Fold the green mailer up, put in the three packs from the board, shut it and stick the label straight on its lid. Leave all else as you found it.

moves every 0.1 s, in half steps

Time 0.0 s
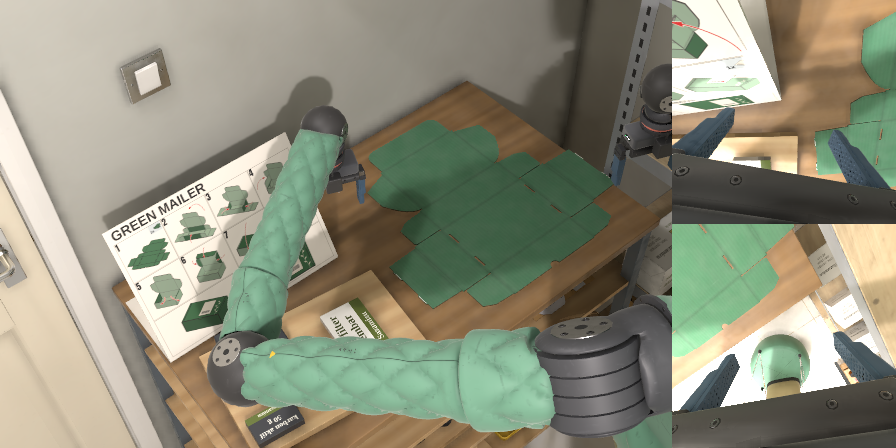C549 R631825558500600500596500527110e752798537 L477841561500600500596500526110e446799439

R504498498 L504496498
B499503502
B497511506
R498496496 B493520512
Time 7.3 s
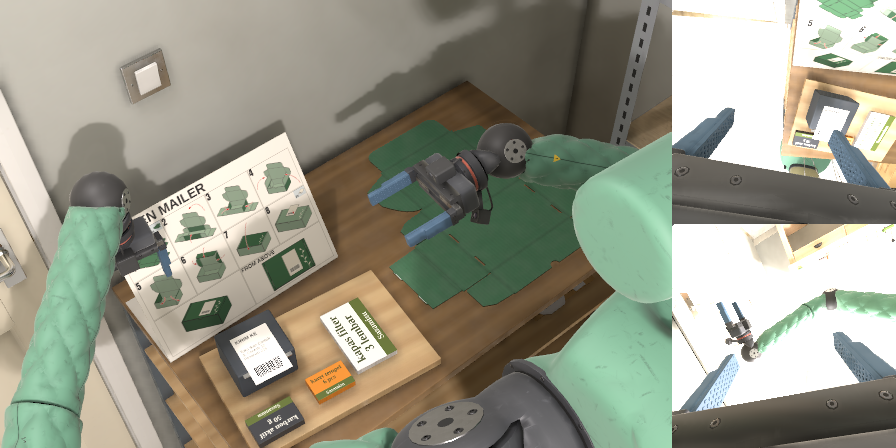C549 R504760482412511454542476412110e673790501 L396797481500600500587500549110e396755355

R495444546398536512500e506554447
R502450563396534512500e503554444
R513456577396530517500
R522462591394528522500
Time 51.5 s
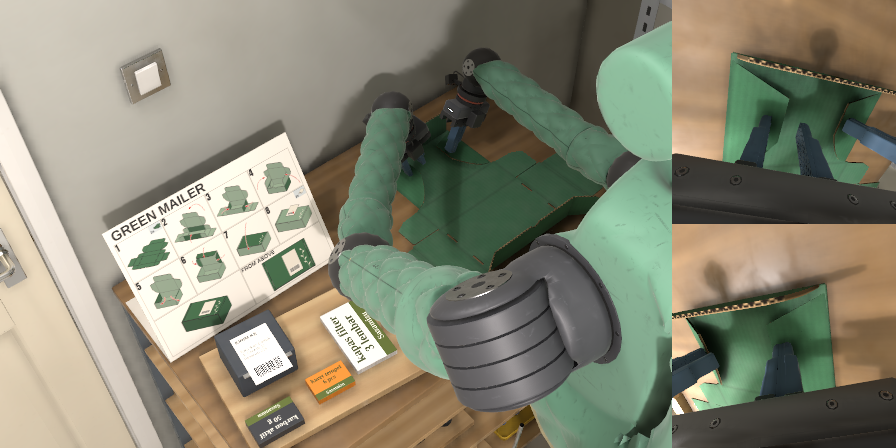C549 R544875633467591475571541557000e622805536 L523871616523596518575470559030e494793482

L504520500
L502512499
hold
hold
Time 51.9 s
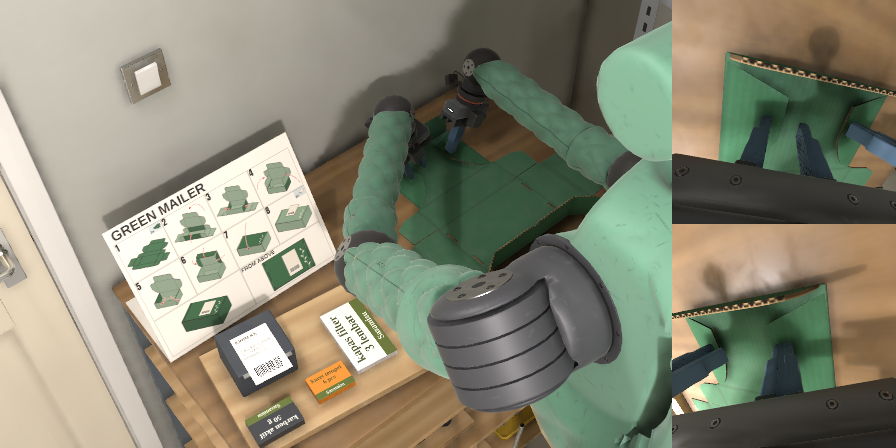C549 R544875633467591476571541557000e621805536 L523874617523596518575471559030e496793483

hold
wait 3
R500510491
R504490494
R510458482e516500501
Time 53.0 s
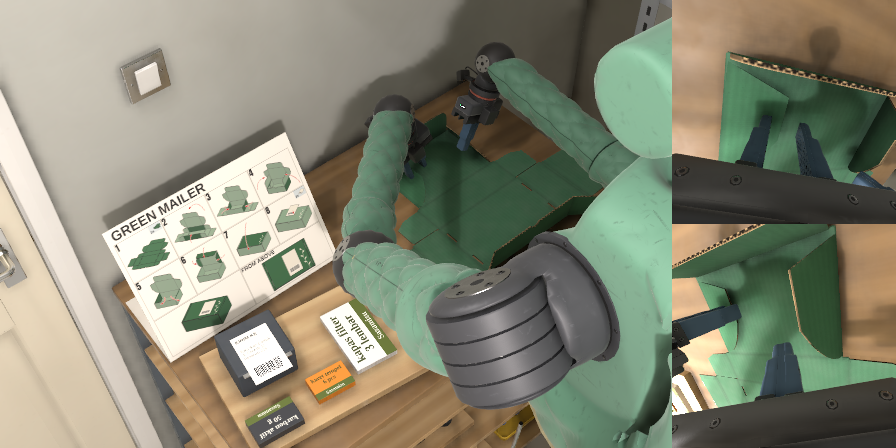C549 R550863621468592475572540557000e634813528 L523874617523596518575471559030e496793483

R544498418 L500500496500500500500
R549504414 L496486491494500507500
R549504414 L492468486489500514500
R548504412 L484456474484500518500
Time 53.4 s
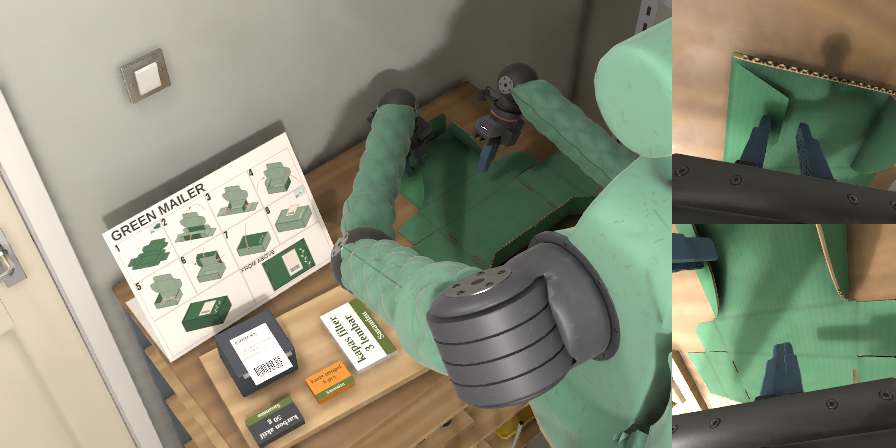C549 R560865604468592475572540557000e648822514 L522870615516598513577479561030e495792484

R549504414 L480460461483502521500
R550512418 L473470451481500522500
R550520422 L471484447483500521500e488484508
R553526423 L478510457489500514500
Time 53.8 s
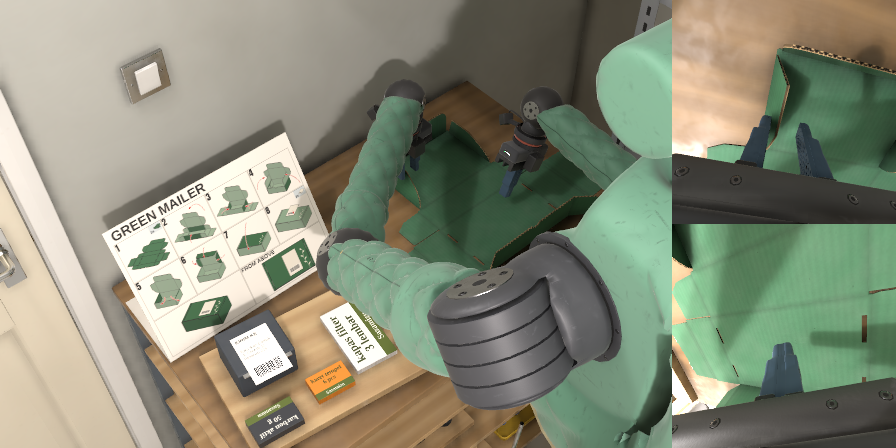C549 R571868586468591475572540557000e661828499 L517865606501600502579499562030e489790482

R551528433500502500500 L487534471
R533534456 L494544478
R510536482 L494540481499500498470
R498530496 L494524487
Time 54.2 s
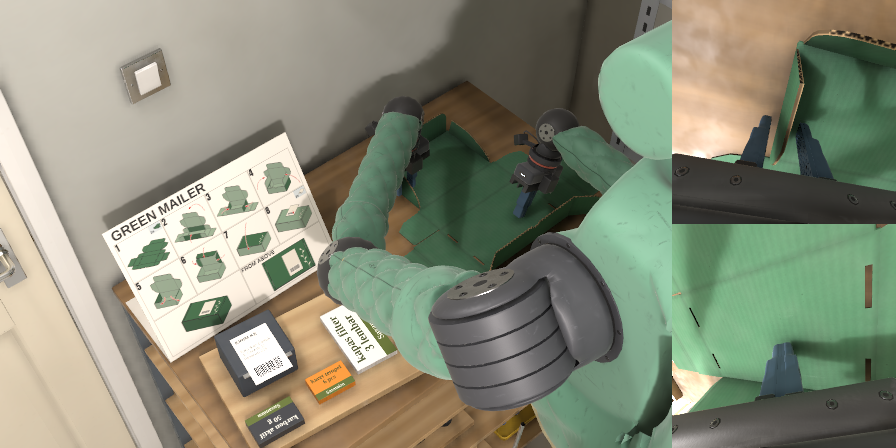C549 R576875579468591475572541556000e669830490 L515874602500600500579500562028e489793480

R497522499 L497508493
R499518498
R501524497
L503498497500500500500
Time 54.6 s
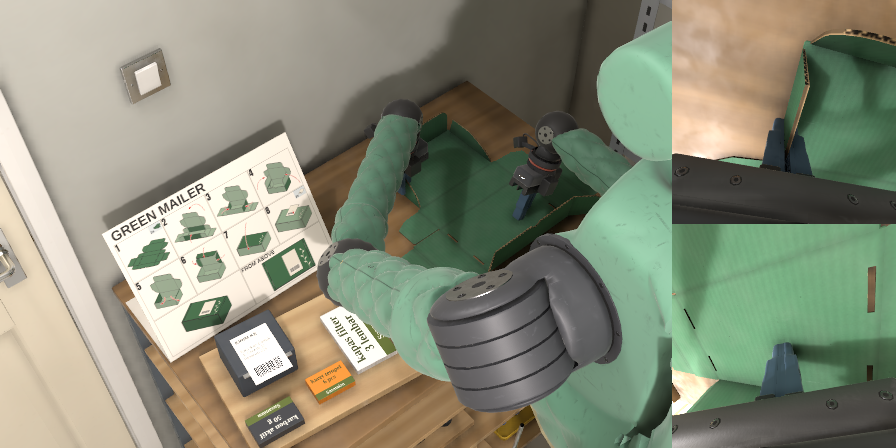C549 R576876579467591475572541556000e668830490 L515874601500600501579500562002e489793480

R501522497
R501522497499500498500
hold
hold
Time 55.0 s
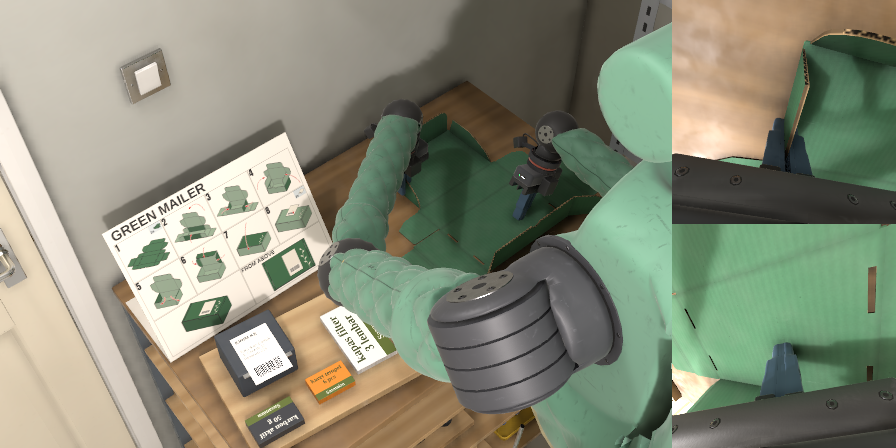C549 R576876579467591474572542556000e668830491 L515875601500600501579500562002e489793480

R500520496 L503490497
L503482497
L505474496
L506466493
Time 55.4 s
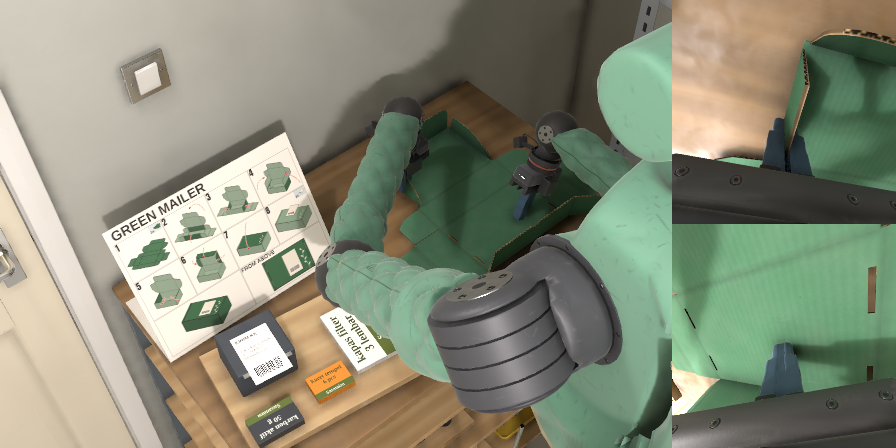C549 R576876579467591474572542556000e668830490 L515872601499600501579500562002e488793479

L510460489
R498518496 L512456483
L518452476e486494498
L522452472
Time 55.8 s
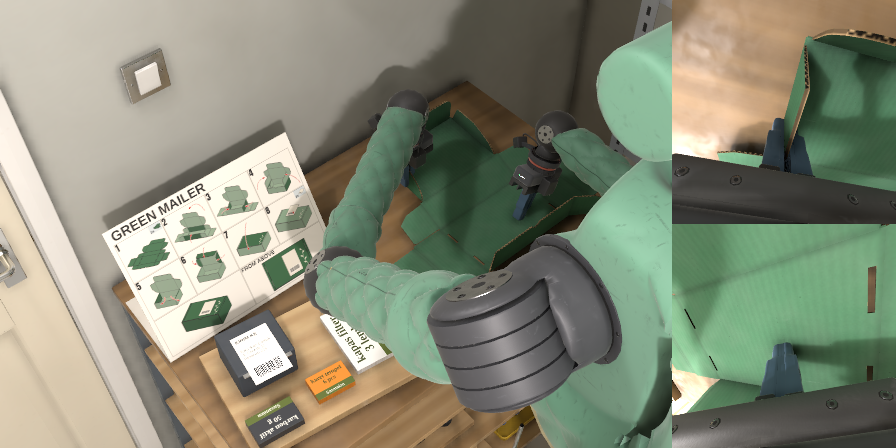C549 R576876579468591474572542556000e668830491 L517864598498600503579500562003e484794476

L530454464
L535460460
L540472453
L545484449
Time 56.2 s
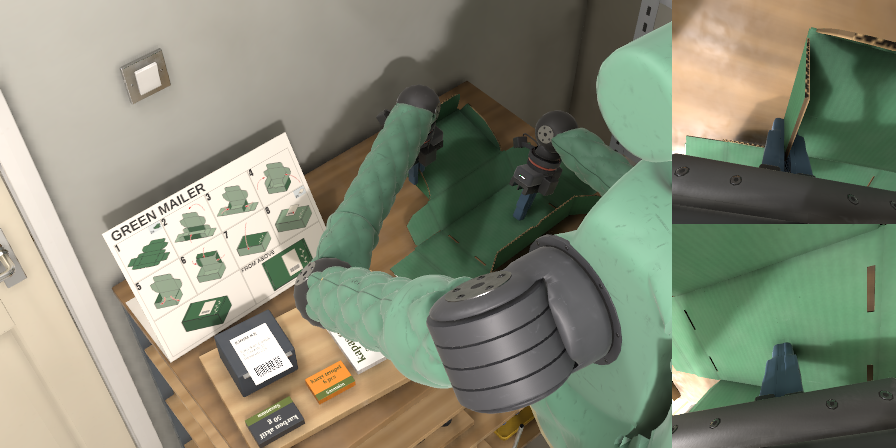C549 R577876579468591474572541556000e668830491 L522856591498600503578500562003e479796472

L549498444
L553514443496502495500
L549532444502502499500e503530468
L544544451511502506500
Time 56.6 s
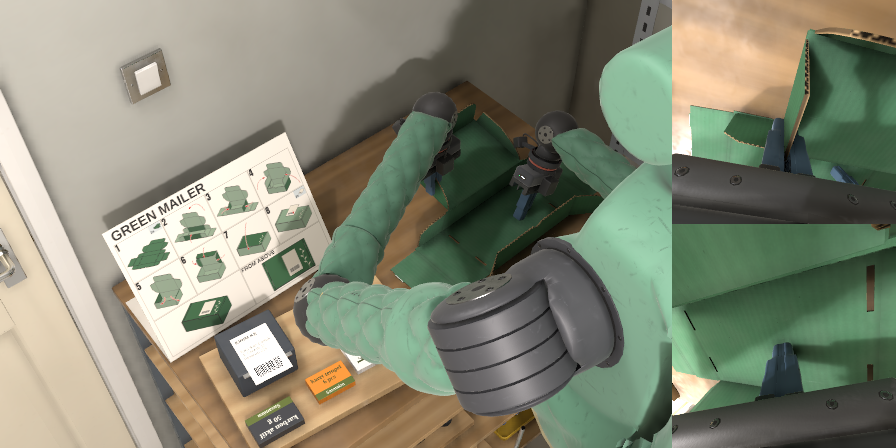C549 R577876579468591474572541556000e668830491 L531855580499600500578501563003e479800467

L536544459522502514500
L533536465530504522500
L526528475534502526500
L521526479536502525500
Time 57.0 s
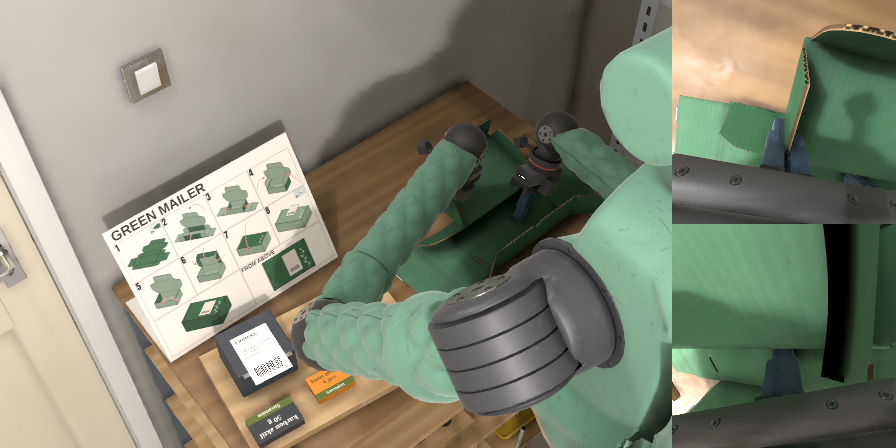C549 R577876579468591474572541556000e668830491 L536860574484597518578501562003e477806459

L517522484529502520500
R497518497 L515528484522502514500
L513530485519502513500
L513534485518502511500e501512482
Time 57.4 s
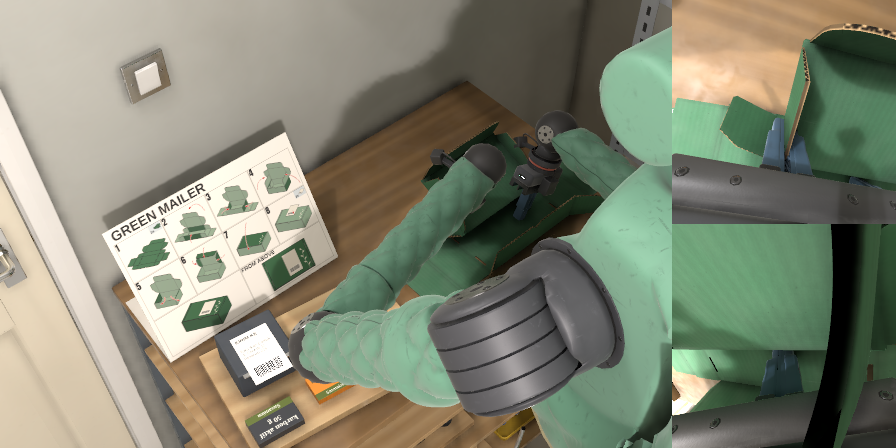C549 R577876579468591474572541556000e668830491 L538860572474591533578500562003e476808454

Re489506494 L512532488512502508500e501510488
hold
hold
hold
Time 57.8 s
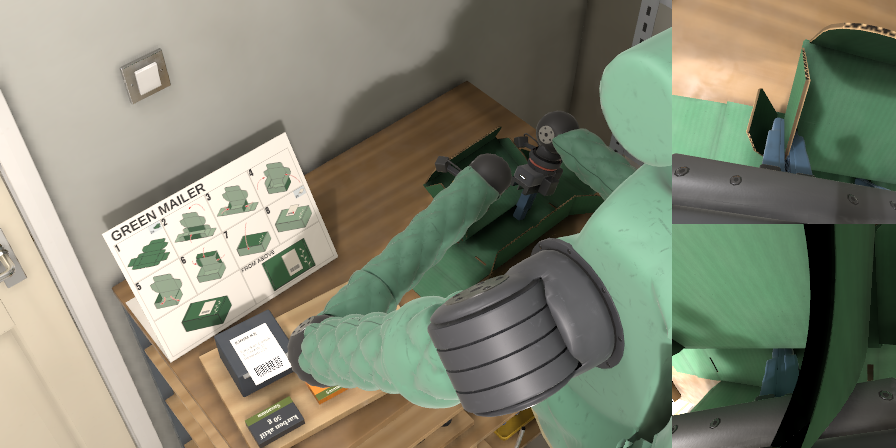C549 R577876579467591475572541556000e667830490 L539863571472589535578500562002e476809453

hold
hold
hold
L504510498
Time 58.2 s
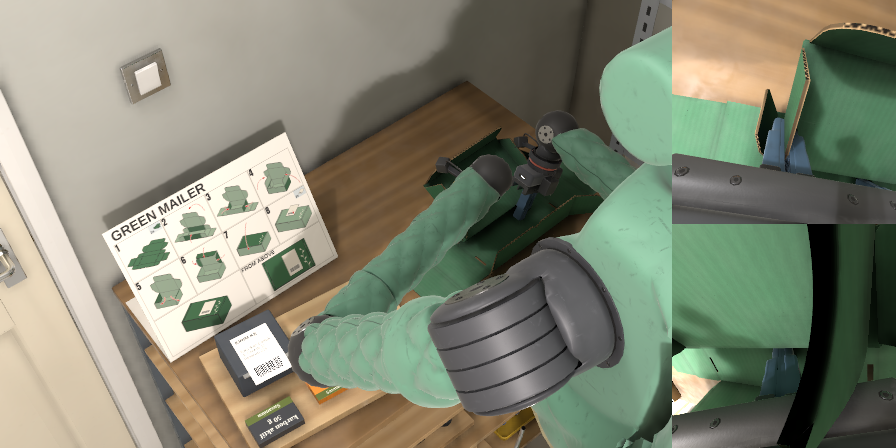C549 R577876579468591474572541556000e667830490 L539863571472589535578500562002e476809453

hold
L503508501498502496500
L498502505490502492500
L495498509485502487500
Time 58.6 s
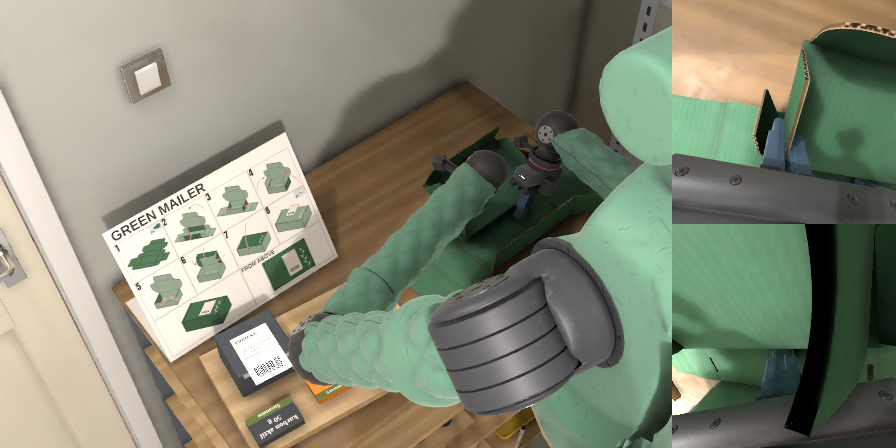C549 R577876579468591474572541556000e667830491 L538863571476592530578500562002e476809454

L494494511485502487500
L492490512484500485500
L490488516481500482500
L487488519481502482500
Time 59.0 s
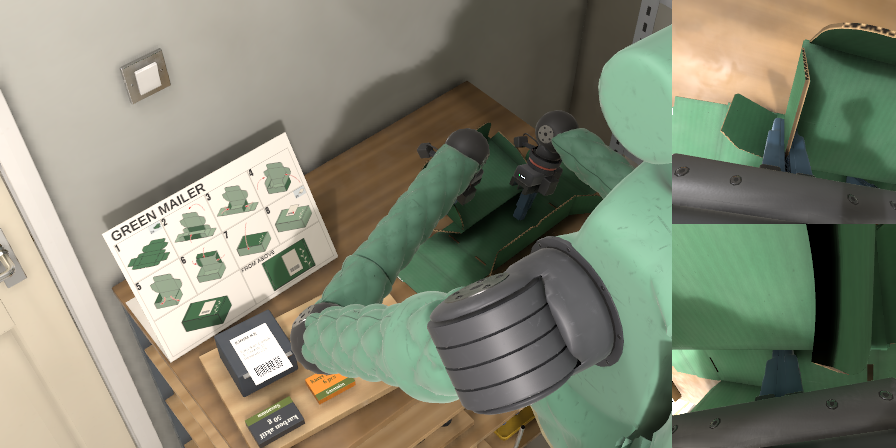C549 R577876579468591474572541556000e667830490 L536861574487598516578500562002e477807457

L485486520482502484500
L485488520485500487500
L486488522488500488500e506478532
L476486533489502490500
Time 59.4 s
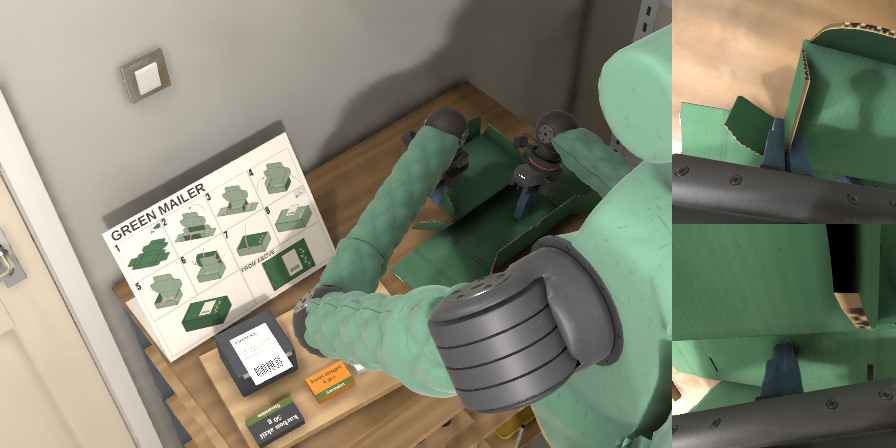C549 R577876579468591474572541556000e667830490 L532859579496600504578500562002e478803463

L458482557491502491500
L458484557495500494524
L478492530
L496472506
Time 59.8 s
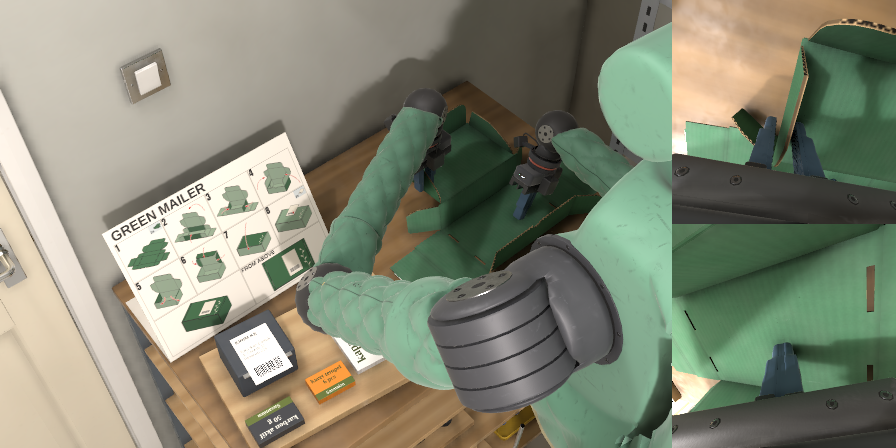C549 R577876580468591474572541556000e667830490 L526856588500600500578500562026e480797470

L503438492
L499420483
L488426473e469486494
L475458470503500497474
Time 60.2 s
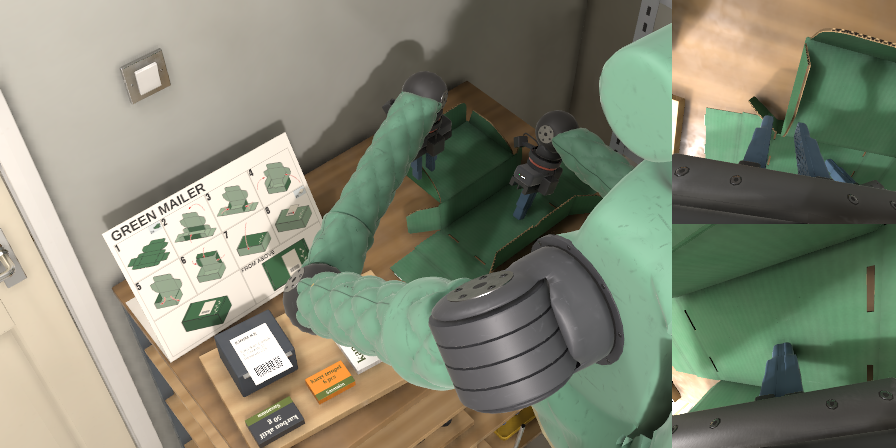C549 R577876580468591475572541556000e667830490 L525842584500600501578499562026e475796469

L470492472509502491500
L474526481516500486500
L481542491522500481500
L487550500526500479500
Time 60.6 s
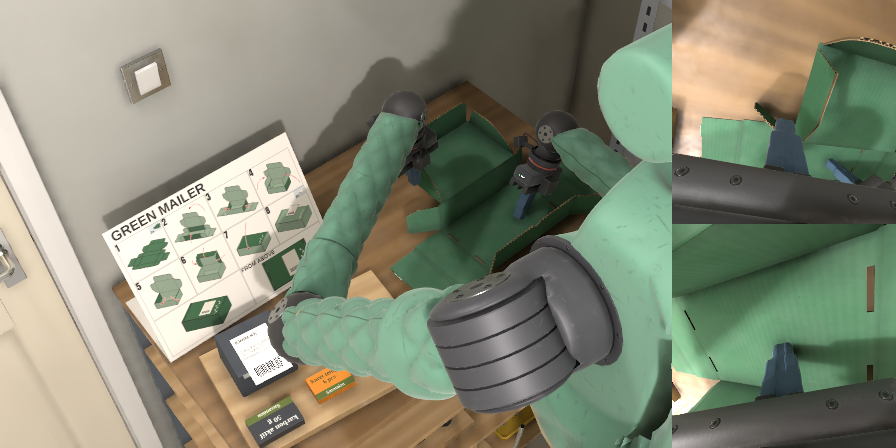C549 R577876580468591475572541556000e667830490 L520848582511598513578483560000e468801458

L487550501526500479500
L491538500521500484500
L493518499511500491500
hold
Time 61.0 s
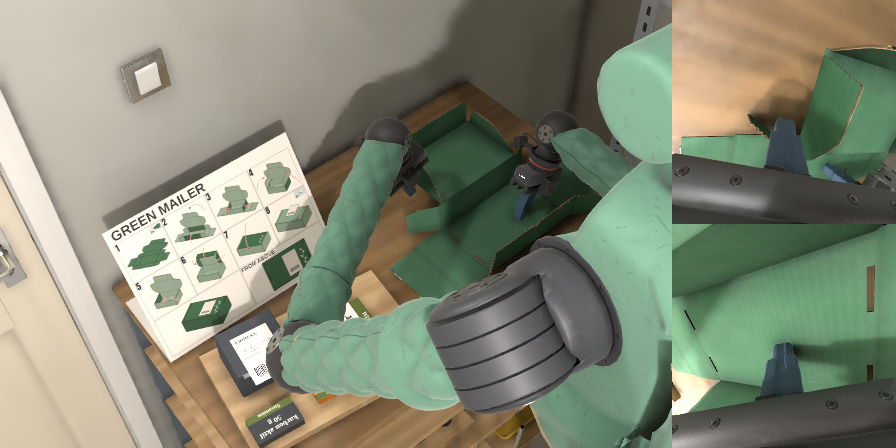C549 R577876580468591475572541556000e667830490 L518854582521595525575469558000e467807449

hold
hold
hold
L508524503
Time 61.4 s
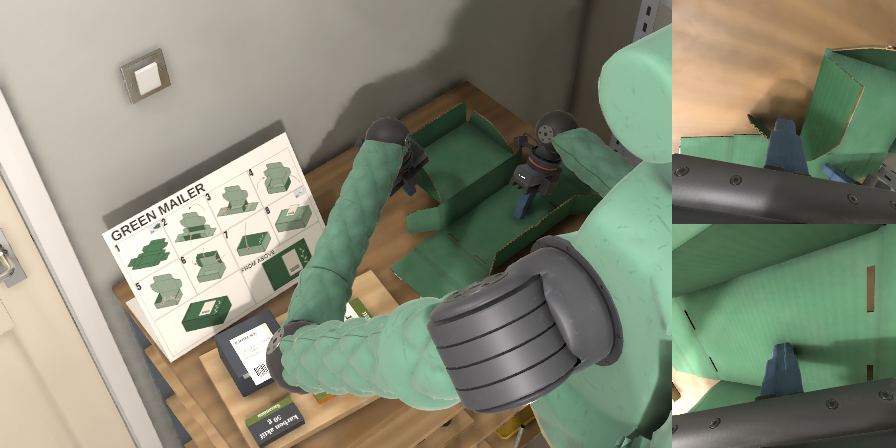C549 R577876580468591475572541556000e667830490 L518854582521595525575469558000e468807449

L517550508500498500500
L517564508e527510512
L506556499
L494532472503500501500
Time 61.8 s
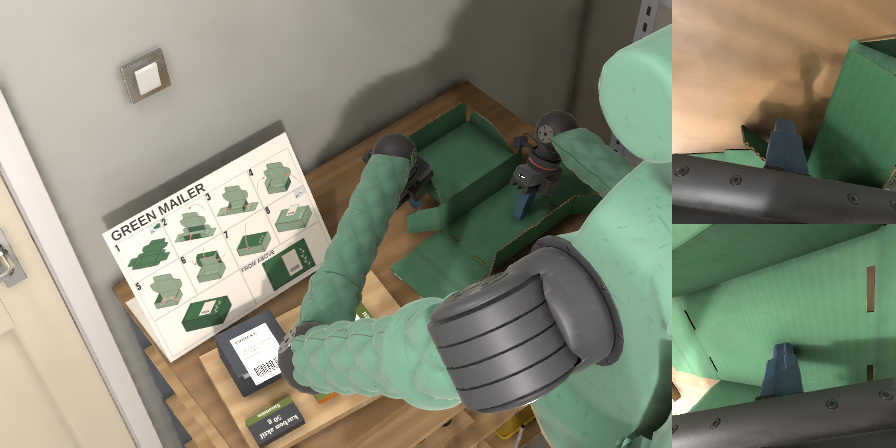C549 R577876580468591474572541556000e667830490 L521867583520595525575469558000e472809449

L486508445503500503500
L492494429504500505500
L511490427504500505500
L529490434502498505500
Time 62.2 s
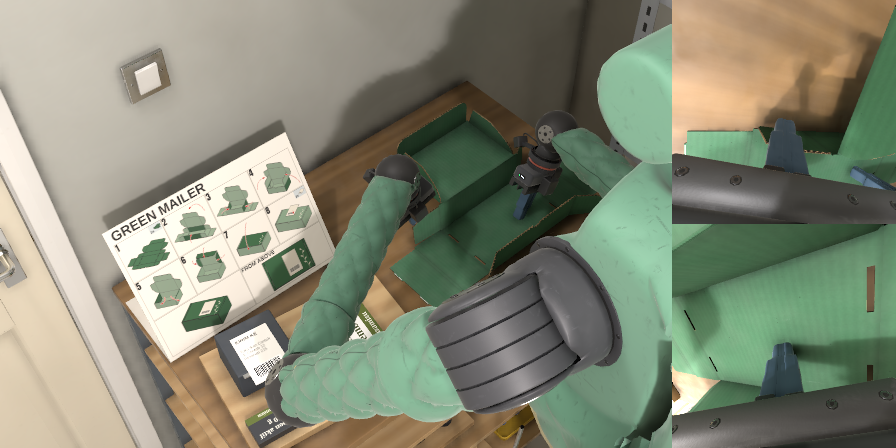C549 R577876580468591475572541556000e667830490 L521866569517595528576469558000e467813437

L544492447499498507500
L556498463498498510500e514508498
L563502478500498509500
L568506495502500510500
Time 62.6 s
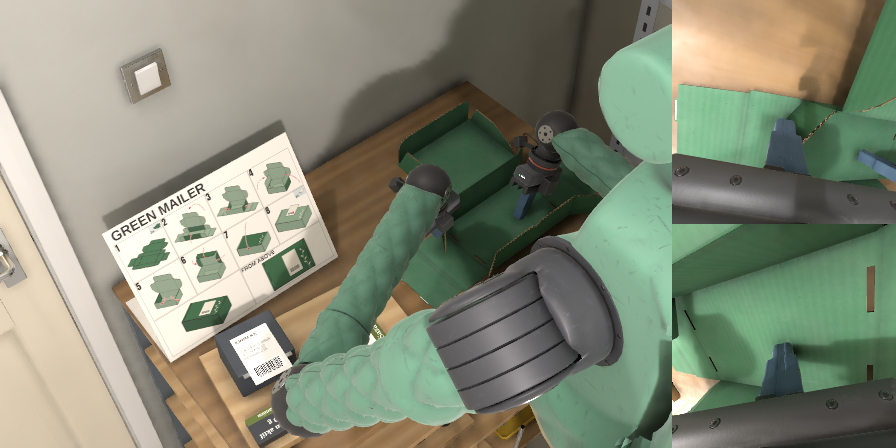C549 R577876580468591475572541556000e667830490 L533866562511595528577474559000e469815434

L566510509503500512500
L558512522504498514500
L544512528504498514500
L534512535505498511500
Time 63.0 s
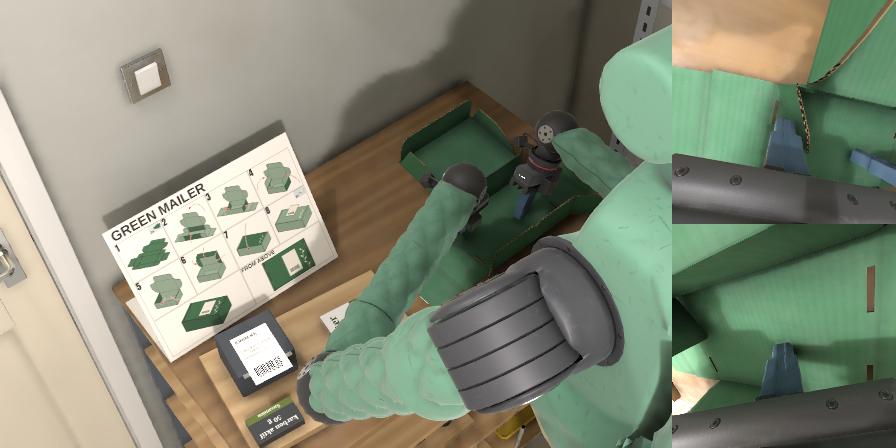C549 R577876580468591474572541556000e667830490 L544869567501595531578480559000e479817440

L524512542504498509500
L510510542503498507500e524488544
L502504539
L496502530
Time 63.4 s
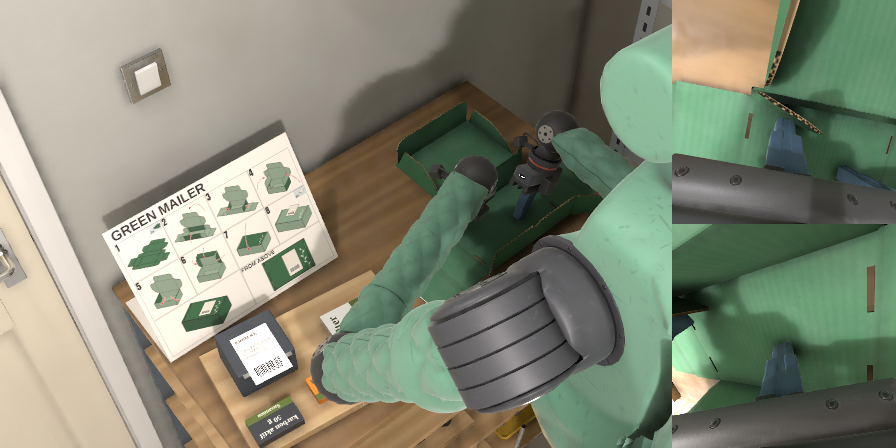C549 R577876580468591474572541556000e667830490 L546872576497595532578482560000e484816448

L496500524
hold
L499496503
hold
